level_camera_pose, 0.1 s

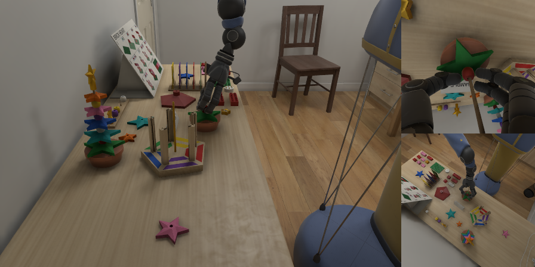R 5 440 957, -40 89 -23, 12 -20 -97, 25, tips 0 -25 159, 15 23 160, -15 23 160. Camera 1245, 0 49 87, 100 0 0
R501610489460589477512480403025t500500500i500500500m500500500

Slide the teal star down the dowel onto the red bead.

R501608489460589477512480403035t500492500i500508500m500508500
